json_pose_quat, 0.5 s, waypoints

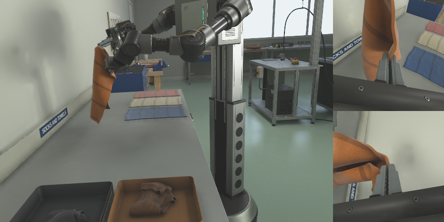R 610 -157 1278, 93 23 -30, 29 5 95, 3. L 602 -66 1162, -4 -92 -38, -99 10 -12, 3. Base. Camera 1126 1220 1321, -52 -81 -27, -83 55 -5
{"right": {"position": [0.610, -0.157, 1.278], "rotation": [0.358, 0.503, 0.629, 0.473], "gripper": 0.003}, "left": {"position": [0.602, -0.066, 1.162], "rotation": [0.375, 0.533, -0.639, 0.409], "gripper": 0.003}, "base": [0.000, 0.000, 0.000]}

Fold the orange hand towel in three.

{"right": {"position": [0.619, -0.151, 1.272], "rotation": [0.318, 0.522, 0.644, 0.460], "gripper": 0.000}, "left": {"position": [0.611, -0.032, 1.185], "rotation": [0.221, 0.561, -0.671, 0.431], "gripper": 0.000}}
